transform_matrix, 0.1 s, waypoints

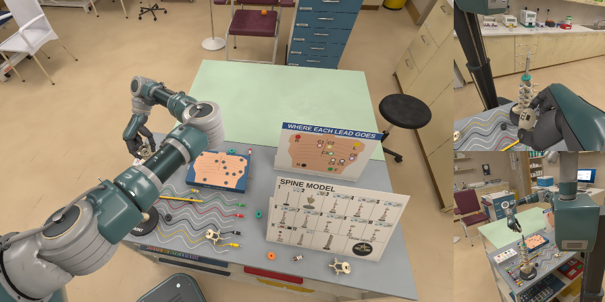R 385 -328 320, -49 -2 -87, -5 100 0, 22, tips 15 22 124, 15 71 125, 6 45 62, -10 43 56, -22 42 51. Base. Camera -174 -336 969, 50 -29 -82, -55 -83 -5
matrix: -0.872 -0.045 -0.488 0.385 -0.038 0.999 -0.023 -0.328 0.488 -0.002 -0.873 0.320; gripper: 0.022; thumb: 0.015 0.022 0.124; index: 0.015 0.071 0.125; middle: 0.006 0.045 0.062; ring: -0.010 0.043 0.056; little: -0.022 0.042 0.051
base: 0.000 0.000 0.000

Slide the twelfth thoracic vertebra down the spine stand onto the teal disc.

matrix: -0.848 0.242 -0.472 0.379 0.207 0.970 0.125 -0.288 0.488 0.009 -0.873 0.355; gripper: 0.008; thumb: 0.017 0.043 0.119; index: 0.018 0.051 0.119; middle: 0.006 0.045 0.063; ring: -0.010 0.044 0.055; little: -0.021 0.041 0.051
